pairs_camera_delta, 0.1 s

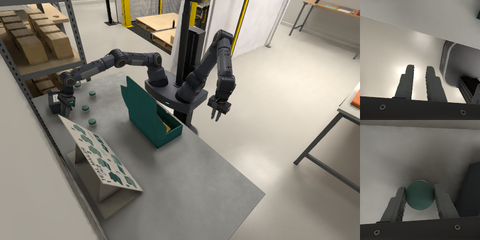R -696 -39 1158, -33 84 42, -76 -50 41, 41. L 194 -11 1059, -10 72 69, -79 -48 38, 18. Base. Camera 885, 10 -72 -69

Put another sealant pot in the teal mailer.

R: position x=+10 y=-25 z=-16 rotation rx=-0.2 ry=-0.1 rz=+0.1 grip=-2 | L: position x=+0 y=+0 z=+0 rotation rx=+0.0 ry=+0.0 rz=+0.0 | base forward=+0 left=+0 turn_left=+0.0
